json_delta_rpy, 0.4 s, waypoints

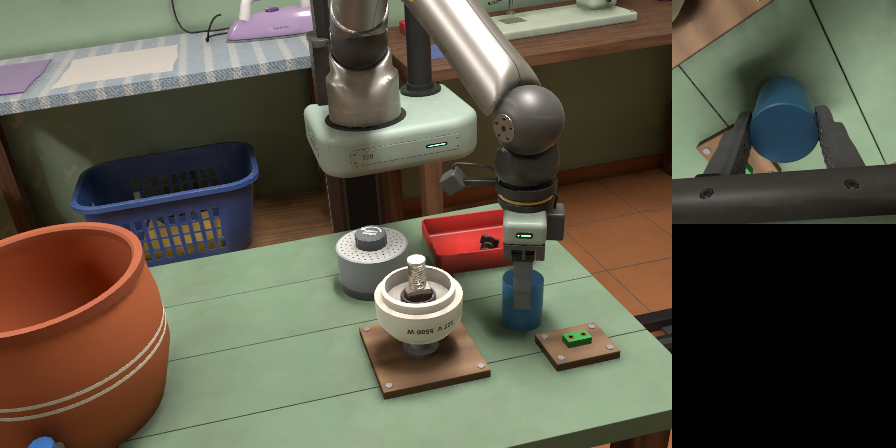R 653 58 52, 0 0 -100, -90 43 0, 49. Camera 1325 -263 551, -87 12 -47, 19 98 -10

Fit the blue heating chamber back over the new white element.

{"arm": {"position": {"x": 13.2, "y": -79.5, "z": 131.6}, "rotation": {"roll": 0.1, "pitch": -0.2, "yaw": 4.6}, "grip": 0.29}}
